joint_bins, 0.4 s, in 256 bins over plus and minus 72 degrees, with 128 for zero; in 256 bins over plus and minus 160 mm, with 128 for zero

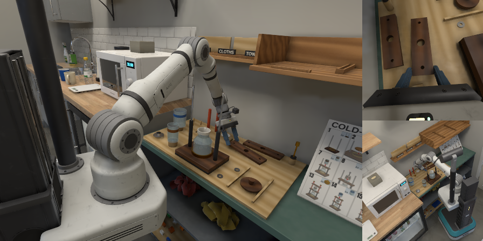R joints -27 56 81 -36 59 131, 645 167 40, 9 -52 -85, -99 -15 -1, 56. Torso joints 491. Base. Camera -2 -472 520, 43 81 -40, 89 -46 4

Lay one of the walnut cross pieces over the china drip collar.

128 126 129 128 129 127 101 128 128 128 128
